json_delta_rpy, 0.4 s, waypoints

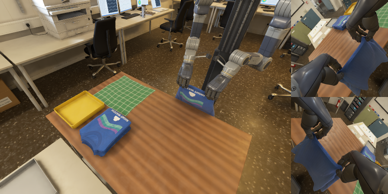R 407 -81 967, -9 -3 -100, 94 33 -10, 1, tips 15 43 122, 22 59 125, 4 59 124, -12 56 121, -28 57 109. L 408 75 967, -9 3 -100, -94 33 10, 2, tips 16 -41 123, 20 -58 125, 4 -57 125, -12 -52 122, -28 -53 109. Base. Camera 1116 161 1514, -58 -45 -68, -62 78 1

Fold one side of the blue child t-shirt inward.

{"right": {"position": {"x": 42.3, "y": -1.3, "z": -22.1}, "rotation": {"roll": -1.0, "pitch": 2.6, "yaw": -0.4}, "grip": 0.00, "thumb": {"thumb_x": 1.9, "thumb_y": 8.2, "thumb_z": -3.1}, "index": {"index_x": -0.8, "index_y": -8.2, "index_z": -2.8}, "middle": {"middle_x": 0.1, "middle_y": -2.1, "middle_z": -0.8}, "ring": {"ring_x": 0.0, "ring_y": -0.1, "ring_z": 0.0}, "little": {"little_x": 0.1, "little_y": 0.0, "little_z": 0.0}}, "left": {"position": {"x": 42.2, "y": 0.0, "z": -22.1}, "rotation": {"roll": 0.8, "pitch": 2.6, "yaw": 0.0}, "grip": 0.00, "thumb": {"thumb_x": 0.3, "thumb_y": -12.5, "thumb_z": -4.7}, "index": {"index_x": -0.4, "index_y": 10.0, "index_z": -3.6}, "middle": {"middle_x": 0.6, "middle_y": 4.3, "middle_z": -1.6}, "ring": {"ring_x": 0.0, "ring_y": 0.1, "ring_z": 0.0}, "little": {"little_x": 0.2, "little_y": -0.7, "little_z": 0.0}}, "base": {"forward": 0.1, "left": -0.1, "turn_left": 0.0}}
